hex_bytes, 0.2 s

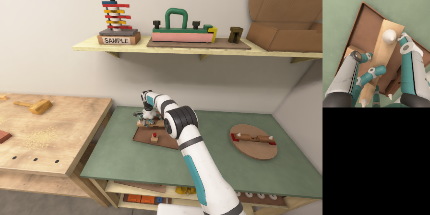R -86 725 664, -1 100 0, 59 0 81, 148, tips 0 -26 149, 80 -27 149, 74 101 122, -55 77 144, 14 5 122. Base. Camera 830, 0 65 76, 100 0 0

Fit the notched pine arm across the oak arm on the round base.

72087D71780580D7B3287800800800800800800800800800800800800800800800800800800
